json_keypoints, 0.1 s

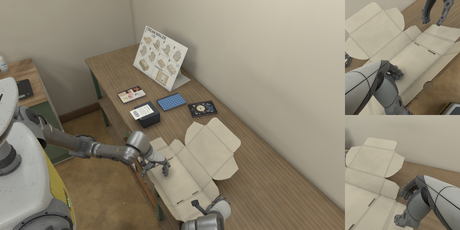R 595 -210 51, 0 46 -89, 100 0 0, 49, tips 13 18 134, 25 83 136, 6 83 135, -11 85 131. L 476 63 34, -29 -3 -96, -94 20 28, 94, tips 10 5 133, 25 -107 135, 6 -103 135, -11 -107 132. Base. Camera 215 -528 1056, 37 61 -70, 85 -53 -1
{"right": {"points": [595.0, -264.7, 157.5, 560.8, -209.8, 50.7, 630.1, -209.8, 51.0], "thumb": [13.2, 17.6, 134.0], "index": [25.0, 83.2, 135.7], "middle": [6.1, 83.1, 135.2], "ring": [-11.2, 84.6, 131.5]}, "left": {"points": [510.9, 65.9, 148.4, 422.8, 73.8, 49.4, 529.6, 51.5, 17.7], "thumb": [9.6, 4.8, 133.4], "index": [25.2, -106.8, 135.4], "middle": [6.4, -103.3, 134.9], "ring": [-11.3, -106.8, 131.6]}, "base": [0.0, 0.0, 0.000]}

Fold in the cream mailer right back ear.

{"right": {"points": [602.4, -264.2, 155.7, 568.2, -209.8, 48.6, 637.5, -209.8, 48.9], "thumb": [13.2, 17.7, 133.3], "index": [25.0, 83.3, 135.6], "middle": [6.1, 83.3, 135.3], "ring": [-11.2, 84.4, 131.4]}, "left": {"points": [514.7, 66.4, 139.3, 419.4, 75.2, 44.2, 534.2, 50.7, 6.7], "thumb": [9.2, 5.2, 133.3], "index": [25.4, -107.4, 135.4], "middle": [6.5, -132.7, 129.8], "ring": [-11.2, -106.6, 131.3]}, "base": [0.1, 0.0, 0.000]}
